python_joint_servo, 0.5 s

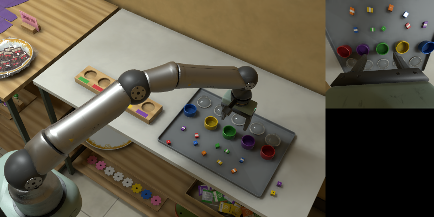R joints 23 63 -27 47 25 74 -43, 628 -387 97, 0 0 -100, 1 100 0, 77. Torso joints 488. Base. Camera -219 -618 1181, 54 34 -77, 54 -84 1
arm.servo_j([0.402, 1.091, -0.472, 0.827, 0.433, 1.298, -0.748])
arm.gripper.move(0.077)
torso.move(0.488)
base.move(0.000, 0.000, 0.000)

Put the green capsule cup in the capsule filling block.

arm.servo_j([0.384, 1.125, -0.453, 0.898, 0.439, 1.196, -0.751])
arm.gripper.move(0.061)
